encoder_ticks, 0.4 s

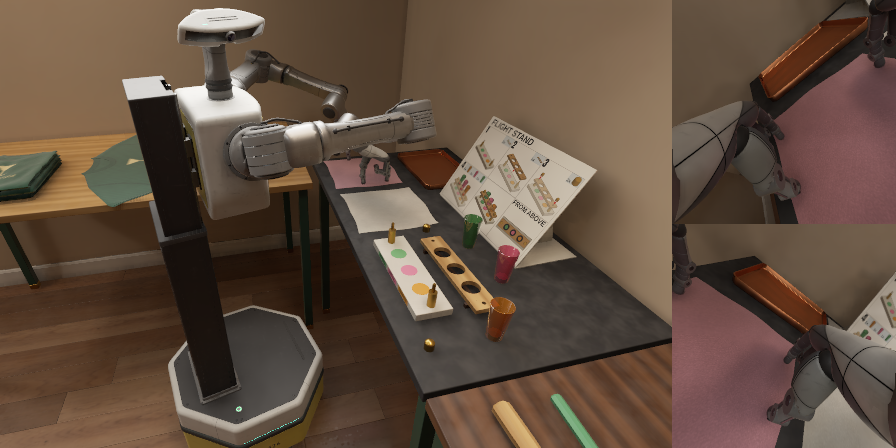R joints 92 23 -98 113 53 -89 131, 575 68 15, 1 -1 -100, 96 -28 1, 49, tips 11 5 134, 16 93 136, 7 47 74, -11 45 66. L joints 73 74 -83 103 -113 41 -139, 625 269 15, 0 0 -100, -96 28 0, 46, tips 12 -7 134, 16 -92 135, 7 -47 77, -11 -43 69. Torso joints 631. Base. Camera -162 -1050 670, 39 75 -54, 89 -46 0
3094,2315,927,3332,2652,1036,3543,49,11,5,134,16,93,136,7,47,74,-11,45,66,2882,2893,1101,3216,766,2518,466,46,12,-7,134,16,-92,135,7,-47,77,-11,-43,69,631,0,0,2048

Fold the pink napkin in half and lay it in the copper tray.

3091,2316,926,3324,2649,1043,3536,1,14,35,128,18,66,129,7,47,76,-11,44,67,2882,2886,1101,3206,769,2519,463,0,16,-52,125,20,-49,125,7,-47,73,-11,-44,65,631,0,0,2048
